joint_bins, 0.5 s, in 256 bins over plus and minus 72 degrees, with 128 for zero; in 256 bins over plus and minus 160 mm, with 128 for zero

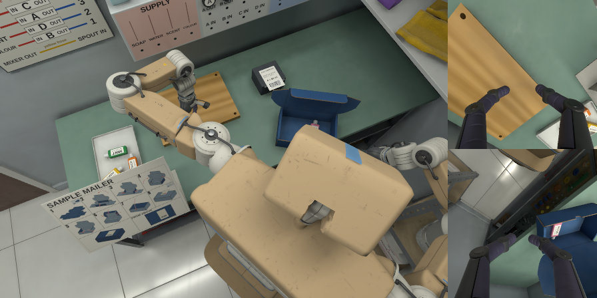R joints 74 14 -75 84 -78 -21 42, 448 -55 155, 20 29 -94, -36 91 20, 20, tips 0 -19 146, 0 18 146. L joints 84 104 -100 113 -77 -2 124, 151 553 128, -7 -4 -100, -90 -43 8, 44, tips 0 31 146, 0 -30 146. Torso joints 539. Base. Camera -145 42 1173, 25 28 -93, 67 -74 -4

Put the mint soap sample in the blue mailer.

128 128 128 128 128 128 128 41 128 128 128 128 128 128 104 150 120 106 152 134 114 90 128 128 128 128 128 128 128 128 128 128
